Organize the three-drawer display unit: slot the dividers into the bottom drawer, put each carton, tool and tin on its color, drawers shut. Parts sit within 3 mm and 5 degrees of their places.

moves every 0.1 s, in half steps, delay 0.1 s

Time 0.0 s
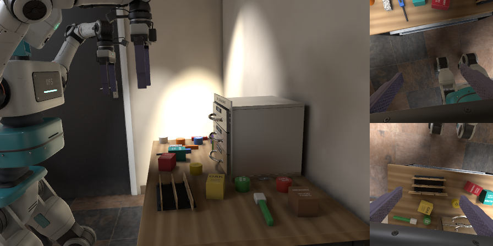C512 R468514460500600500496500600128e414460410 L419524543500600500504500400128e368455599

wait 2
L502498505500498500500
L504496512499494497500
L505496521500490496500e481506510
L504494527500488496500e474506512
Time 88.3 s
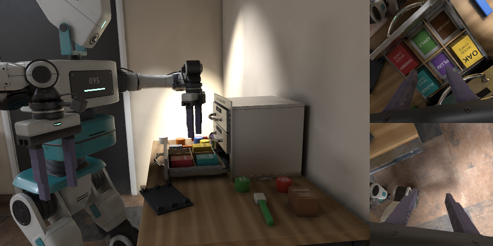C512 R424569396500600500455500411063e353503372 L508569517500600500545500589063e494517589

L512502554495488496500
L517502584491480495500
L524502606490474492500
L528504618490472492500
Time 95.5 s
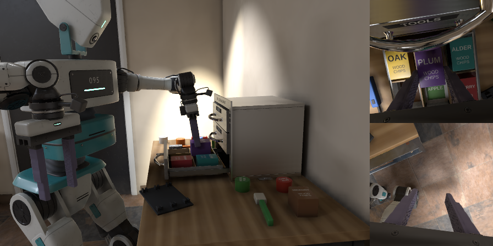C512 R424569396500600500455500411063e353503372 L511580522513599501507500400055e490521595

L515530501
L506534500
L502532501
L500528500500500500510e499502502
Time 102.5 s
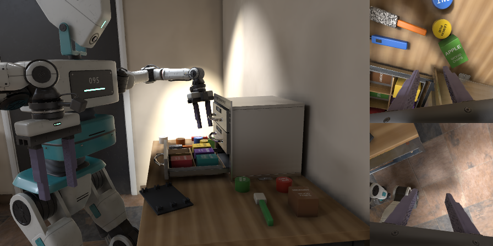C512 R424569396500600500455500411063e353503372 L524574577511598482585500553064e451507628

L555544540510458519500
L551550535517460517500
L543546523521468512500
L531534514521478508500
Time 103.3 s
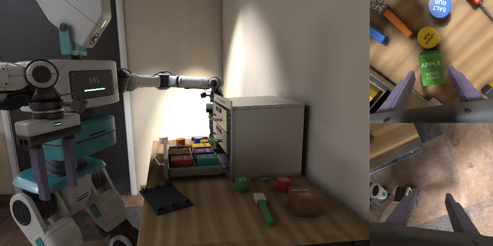C512 R424569396500600500455500411063e353503372 L539587587500600500559500581074e470516618

hold
L500502500
L502518501
L502534501
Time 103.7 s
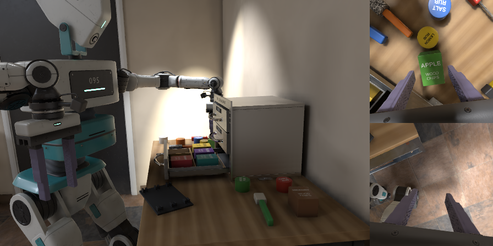C512 R424569396500600500455500411063e353503372 L539588586500600500559500580074e470516618

L501538498
L500532500500500500478
L500520500
hold
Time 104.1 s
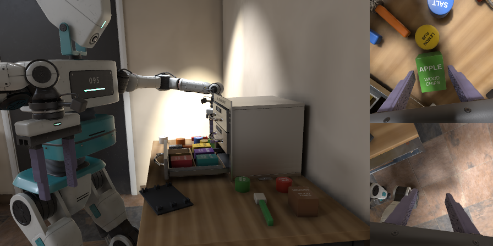C512 R424569396500600500455500411063e353503372 L539595587500600500559500581074e471518617

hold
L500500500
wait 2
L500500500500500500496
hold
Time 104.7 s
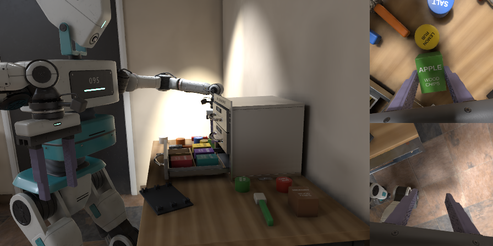C512 R424569396500600500455500411063e353503372 L539596586500600500559500580055e471518617

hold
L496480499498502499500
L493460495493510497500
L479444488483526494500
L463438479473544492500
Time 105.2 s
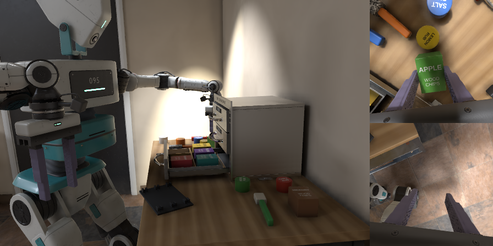C512 R424569396500600500455500411063e353503372 L538590586501600496564502577055e469517618

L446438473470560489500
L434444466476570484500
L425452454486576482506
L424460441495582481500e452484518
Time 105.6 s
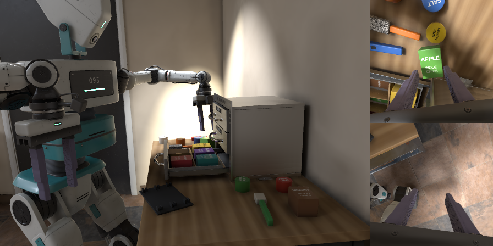C512 R424569396500600500455500411063e353503372 L525577579505597477592504539052e456509626

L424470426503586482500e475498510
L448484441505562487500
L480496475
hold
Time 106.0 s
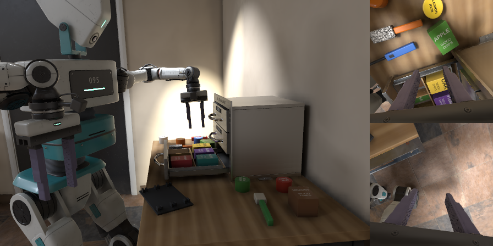C512 R424569396500600500455500411063e353503372 L512572567505597476599492489051e449506629

hold
L511512511498488499522
L526528523497474501500
L538540534494462504500
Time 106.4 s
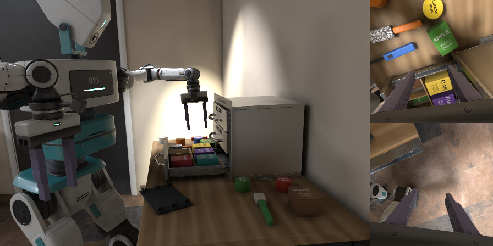C512 R424569396500600500455500411063e353503372 L514574568506597475600492495074e449506629

L545548539493456506500
L545546534497458507500
L538538525500464506500
L528526517500474504500
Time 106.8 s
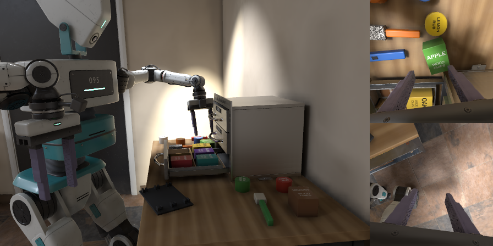C512 R424569396500600500455500411063e353503372 L523583575509596474597498526074e451507628

L519516512501484503500
L509508505502492501500
hold
L500500500
